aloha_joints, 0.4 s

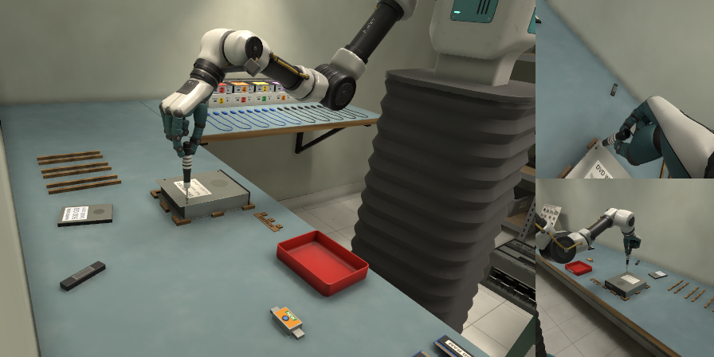R joints 26 12 87 19 -74 -8, 580 -286 960, 3 4 -100, 99 15 4, 4, tips 15 33 124, 16 60 125, 7 44 67, -9 40 59, -20 38 54. Torso joints 456. Base. Camera 978 338 1226, -66 -64 -40, -72 68 9
[0.453, 0.208, 1.510, 0.335, -1.291, -0.142, 0.04, 0.015, 0.033, 0.124, 0.016, 0.060, 0.125, 0.007, 0.044, 0.067, -0.009, 0.040, 0.059, -0.020, 0.038, 0.054, 0.456, 0.000, 0.000, 0.000]

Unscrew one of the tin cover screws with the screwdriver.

[0.710, 0.319, 1.127, 0.861, -1.533, -0.992, 0.00, 0.016, 0.045, 0.121, 0.017, 0.049, 0.122, 0.007, 0.044, 0.068, -0.009, 0.040, 0.060, -0.020, 0.039, 0.054, 0.456, 0.000, 0.000, 0.000]
